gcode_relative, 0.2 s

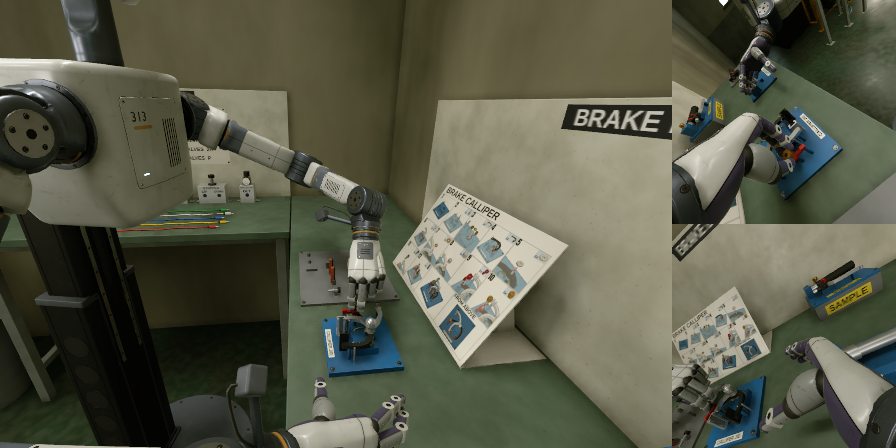R 538 -264 84, 18 91 -36, 98 -20 0, 96, tips 15 -12 123, 21 106 124, 4 106 125, -13 107 122, -28 104 102. L 533 -23 67, 0 1 -100, -2 100 1, 7, tips 15 -36 124, 24 -59 126, 6 -58 125, -10 -41 58, -21 -40 52. Base. Camera 520 -575 474, -6 93 -37, 100 8 2

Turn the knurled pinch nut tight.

T2 G91 G1 X0.9 Y0.5 Z-0.4 A0.2 B0.0 C-20.8 S0.0
T2 M100 (ring) 0.0 -0.7 -1.4
